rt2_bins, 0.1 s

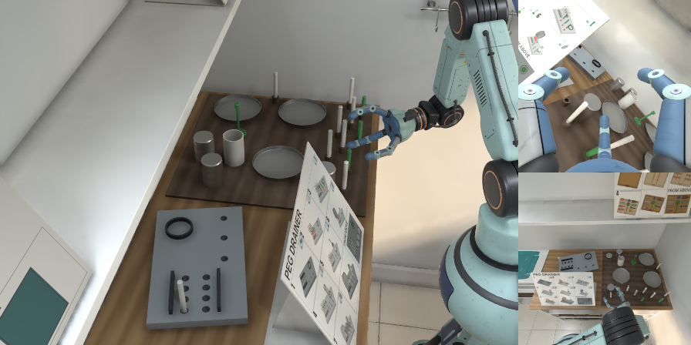R 320 -263 186, 86 51 -10, 52 -84 15, 107, tips 0 -64 147, 53 30 147, -52 30 147. Base. Camera 324 1054 1148, 15 -76 -64, -98 -17 -2

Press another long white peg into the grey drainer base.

0 129 129 127 119 127 139 92 128 130 128 125 127 128 130 127 128 128 128 128
